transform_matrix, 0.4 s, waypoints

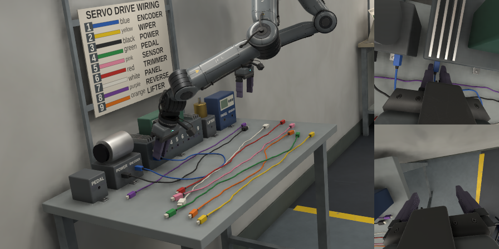R 222 -239 907, 9 -2 -100, -29 -96 -1, 94. L 391 512 878, 40 -14 -91, -32 -95 0, 19. Base. Camera -197 2014 1411, 29 -92 -27, -96 -27 -11
right matrix: 0.951 -0.294 0.093 0.222 -0.294 -0.956 -0.019 -0.239 0.095 -0.010 -0.995 0.907; gripper: 0.094
left matrix: 0.860 -0.323 0.396 0.391 -0.293 -0.946 -0.136 0.512 0.419 0.001 -0.908 0.878; gripper: 0.019
base: 0.000 0.000 0.000

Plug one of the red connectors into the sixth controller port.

right matrix: 0.951 -0.294 0.093 0.221 -0.294 -0.956 -0.018 -0.238 0.094 -0.010 -0.995 0.907
left matrix: 0.834 -0.395 0.385 0.351 -0.359 -0.919 -0.166 0.499 0.419 0.000 -0.908 0.921
